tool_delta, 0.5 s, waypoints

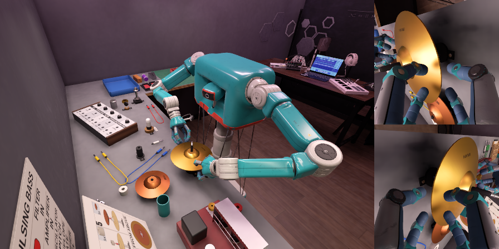R -21 612 784, 31 67 -67, -43 -53 -73, 41, tips 0 -30 124, 23 0 122, 0 24 123, -28 0 124. L 65 617 602, -34 66 67, 84 54 -10, 43, tips 0 30 123, 26 0 123, 0 -27 123, -28 0 123. Base. Camera 725, 0 55 84, 100 0 0

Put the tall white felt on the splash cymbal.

R462521388510476494515t500495499i510500500m500510500r492500500 L515465458491479504512t500505500i508500500m500493500r493500500 B500500500
